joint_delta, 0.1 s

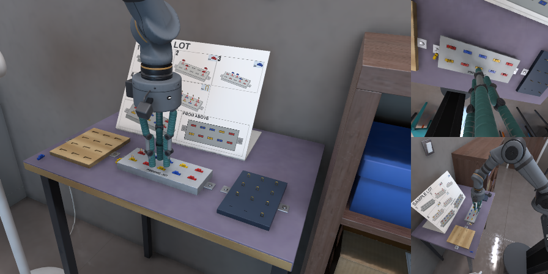R joints 11 -4 46 101 -10 39 -77, 601 -78 56, 0 0 -100, 87 -50 0, 22. Torso joints 773. Base. Camera 84 -426 441, 81 36 -46, 43 -90 4

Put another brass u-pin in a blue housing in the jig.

R553516508481494514429500 B500500500
